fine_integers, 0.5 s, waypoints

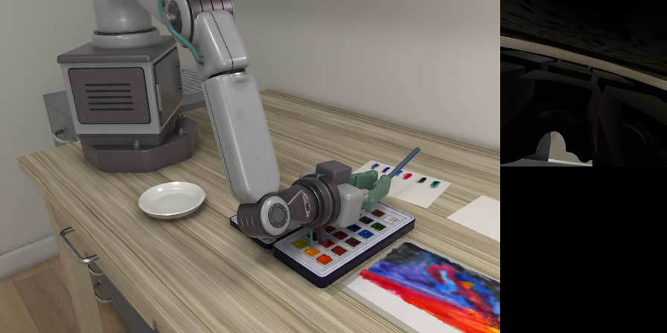R 426 -238 800, 72 68 -16, -69 73 1, 5. Camera 295 -799 1098, -8 90 -43, 100 8 -3
42646,-23845,80025,-6453,16424,5605,503

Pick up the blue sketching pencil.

42461,-24060,80025,-6515,16421,5627,2000
